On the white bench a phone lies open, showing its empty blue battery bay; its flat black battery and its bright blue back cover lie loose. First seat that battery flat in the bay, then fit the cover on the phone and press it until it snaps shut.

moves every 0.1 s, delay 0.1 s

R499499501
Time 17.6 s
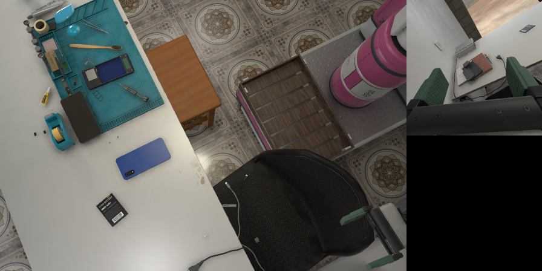C579 R589697227408507462467533588094e642699268

R492502502500501499500
R480507503501504498500
R465513504502507497500
R453517506503509496500
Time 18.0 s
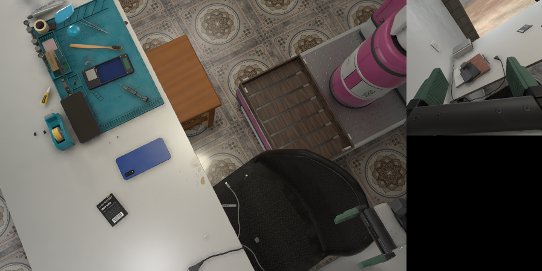C579 R584699227407509465470533589094e639700268

R445520508503511495500
R440522509503513494489
R438524509503514493500
R438524509502514492500
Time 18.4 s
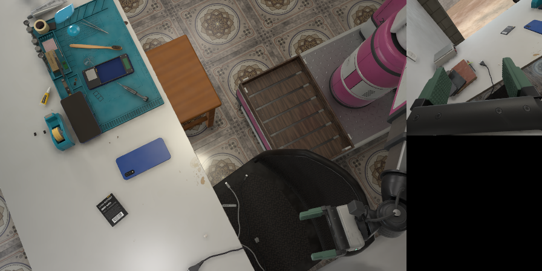C579 R562708230403517481487531594083e622704263

R439524508502514492500
R439524508502514491500
R439524509502515491500
R439524509502515491500
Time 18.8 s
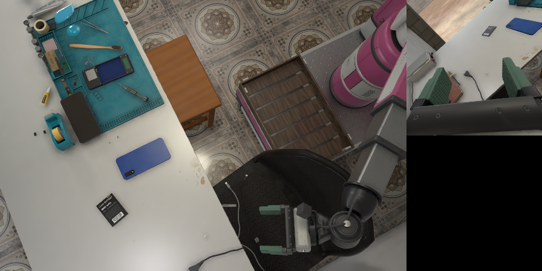C579 R537718234404528500509528596083e600707256

R439524509502515491500
R439523508501514491500
R440524508501514491500
R440524508501514491500
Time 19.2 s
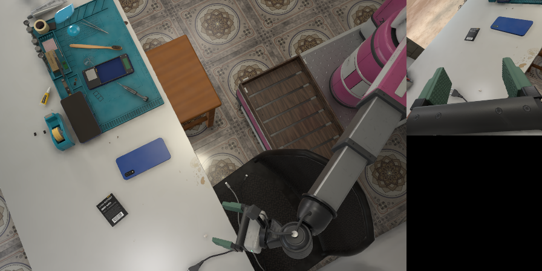C579 R512728237410539520531524592083e574711248

R440524508501514491500
R440523508501513491500
R441524508501513491500
R441523508501513491500
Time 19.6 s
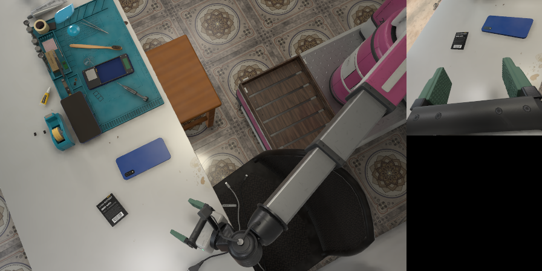C579 R488738240421550537550517585083e547715242

R441523507501512491500
R440523507501511492500
R441524507501511492500
R441524507501510493500
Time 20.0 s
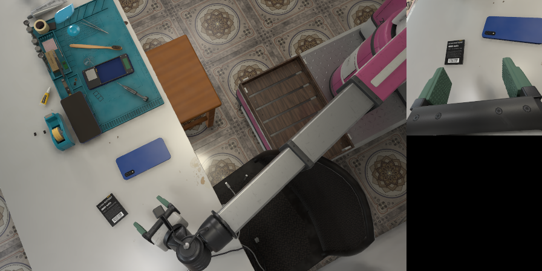C579 R464748243435558550566509575083e517720237

R443523507501509494500
R446522506501508494500
R455519505501506495500
R465515504
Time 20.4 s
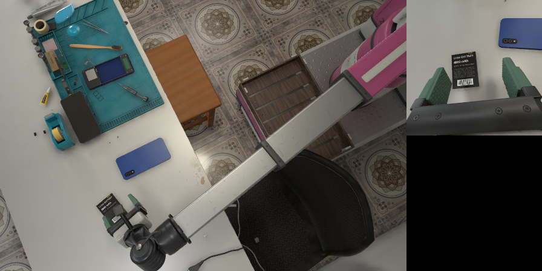C579 R441758245447562558575501566083e489727234

R478509503500501499500
hold
R498500500
hold
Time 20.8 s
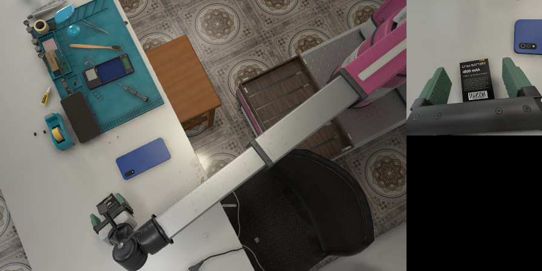C579 R434761246450563559576500565083e478730234

R500499500
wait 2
R500498500
hold
R500498500
hold
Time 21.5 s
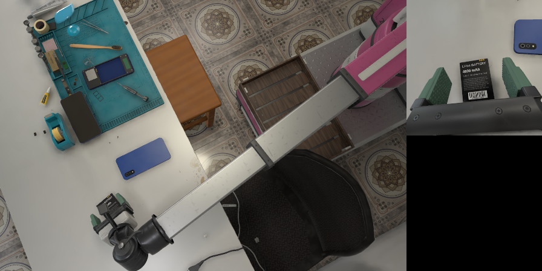C579 R434761246449563559576500565083e478730233

hold
R500500500
R498508500
R496516500500500501500
R495518500
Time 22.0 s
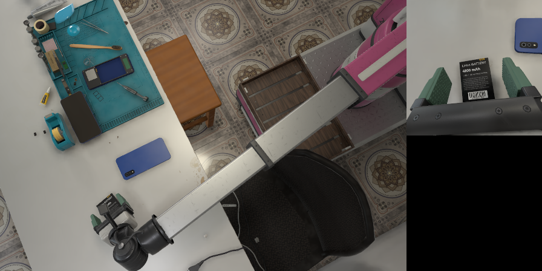C579 R433763246449563559576500565083e478731233

R497515500
R499509500
R500505500
R500502500
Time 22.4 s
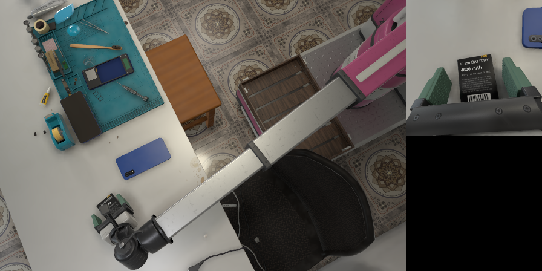C579 R433769246449562559576500565083e477737233

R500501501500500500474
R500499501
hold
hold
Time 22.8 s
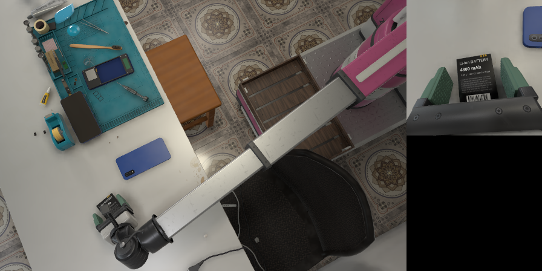C579 R433769246449562559576500565063e477738233

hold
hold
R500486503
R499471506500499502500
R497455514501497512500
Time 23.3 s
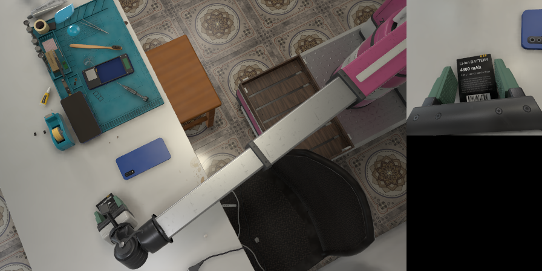C579 R433766247449562559576501565061e477737233

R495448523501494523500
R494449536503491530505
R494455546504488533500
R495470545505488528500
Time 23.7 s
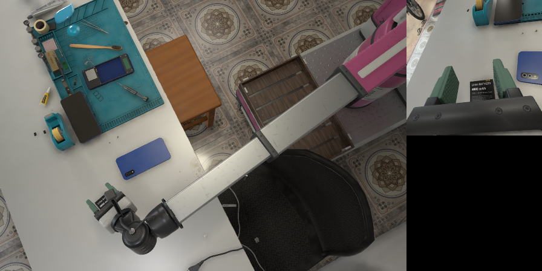C579 R430747257427541555566521572057e484727243

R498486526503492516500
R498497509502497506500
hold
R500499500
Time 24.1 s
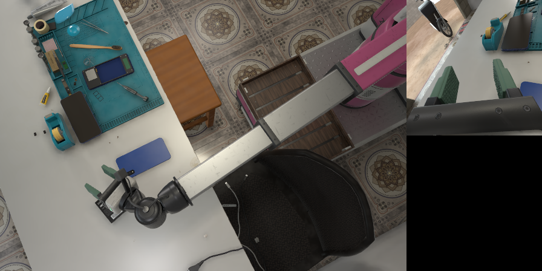C579 R430741266416523549554531578057e491730258

R500499500500500500526
R501503495499501497500
R502510486499503492500
R503518476498507484500
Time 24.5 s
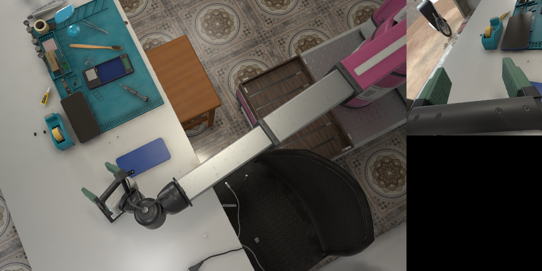C579 R430742265417525549555530578083e491730257

R504524470497510477500
R505528469496511472500
R507531469497509471500
R506530475498506476500
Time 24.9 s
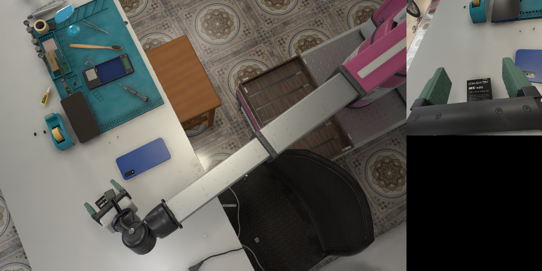C579 R432753254436551557572512569083e484728243

R503527482499503486500
R501518490499502494500
R500508496
R500501500
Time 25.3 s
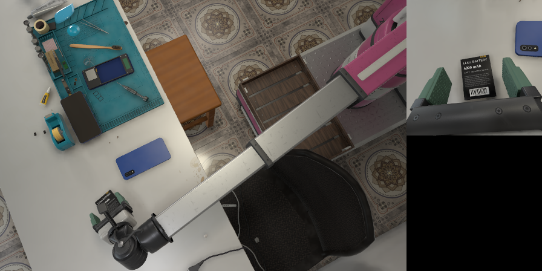C579 R433762247449562559576500565083e477731234

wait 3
R500499500
R500499501
R499499501
hold
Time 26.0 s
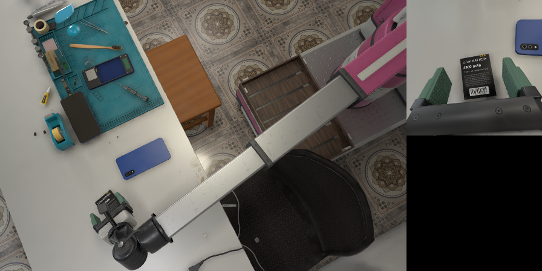C579 R433762247449563559576500565083e477732234

hold
hold
R497506503500499500500
R495513506500498500500
R495515506
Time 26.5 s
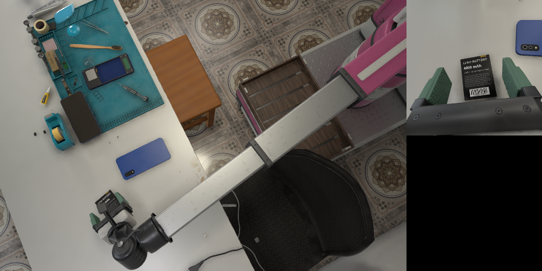C579 R433763247449562559576500566083e477732234

R497512503
R499508501
R500505500
R500502500
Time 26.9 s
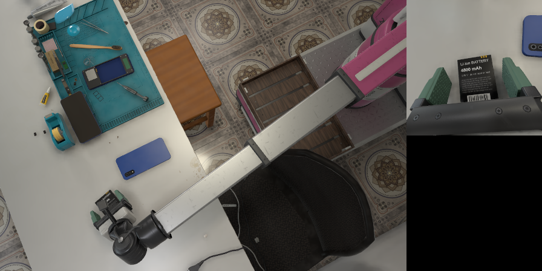C579 R431769249448562558575500567083e476737236

hold
R500499501500500500474
hold
hold
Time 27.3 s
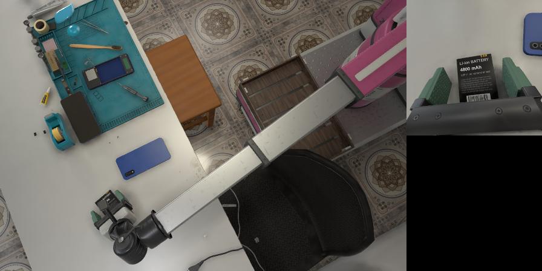C579 R431769249448562558575500567075e476738236

hold
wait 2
R499486502499500501500
R499472506500499503500
R498456514500497512500
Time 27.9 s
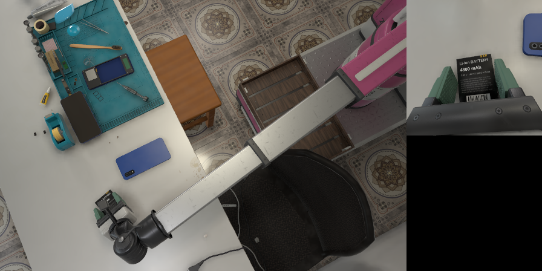C579 R431768249448562558575500567061e476737236

R497449522501494522500
R495448534503491530500
R494454544505489533500
R494466552506486533500
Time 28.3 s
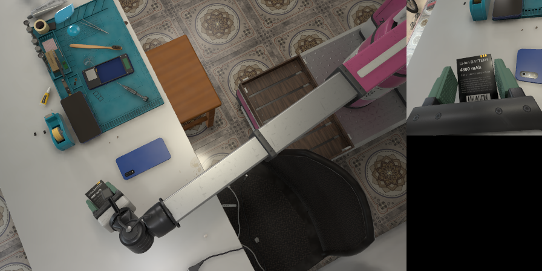C579 R430749257430546554567518572061e484727246

R495477556508482532500
R495486558510478528500
R496491558512475524500
R496495557514474517500
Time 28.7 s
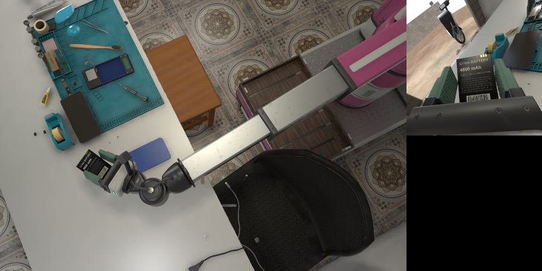C579 R427739279407505537536533587061e494736275

R497497556515473510500
R497500553514471500500
R498501549512470492500
R499502537508477489500
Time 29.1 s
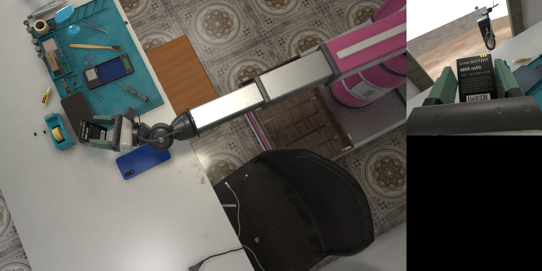C579 R426738302401487499496519598061e497743313

R499503524504486491500
R499503515502492492500
R499501512502493494500
R500499512502492495500
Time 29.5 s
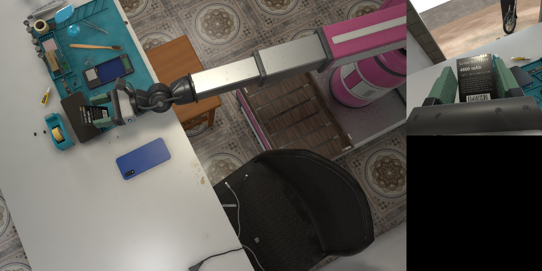C579 R426739313403501474474513596061e497738334

R500499511501492495500
R500500513501492495500
R499502519503491492500
R499507536508487486500
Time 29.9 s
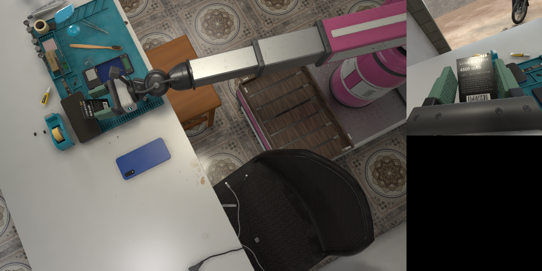C579 R426739319407508464465514593061e495735343

R499514553514487481500
R500522563517493479500
R499529561518500479500
R499537554517504481500
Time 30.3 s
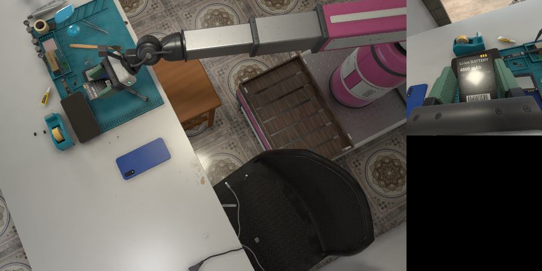C579 R426745337418535454454508588061e490728363

R499539542514505484500
R500535529509504489500
R500525517505502494500
R500513508
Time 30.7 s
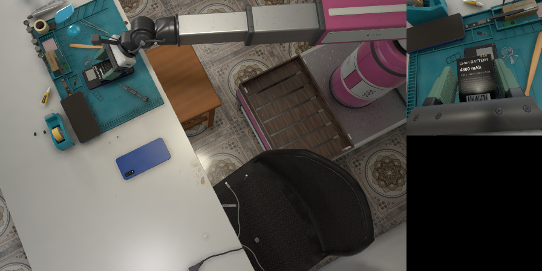C579 R425759355427560467460501591061e486730374

hold
hold
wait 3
R500499498
hold
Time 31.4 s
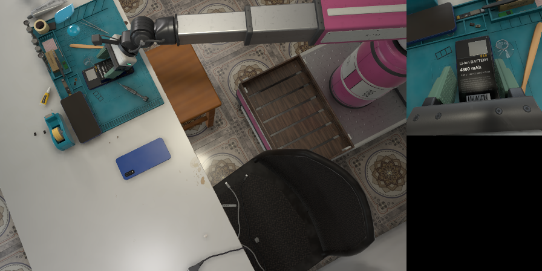C579 R425763357428562469460500592061e486732375

R500499498
hold
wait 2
R500504500
R500508501501500500500
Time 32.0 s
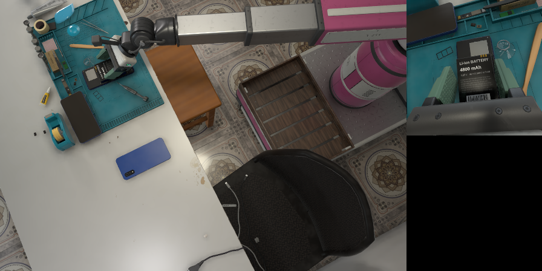C579 R425763357428562469460500592061e485732375

R500508501
R500505500
R500503499
R500502499
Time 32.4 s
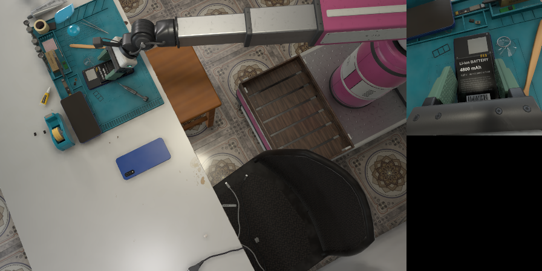C579 R425766357428562469460499592061e485735375

R500501500
R500501500
hold
hold
R500499500500500500500
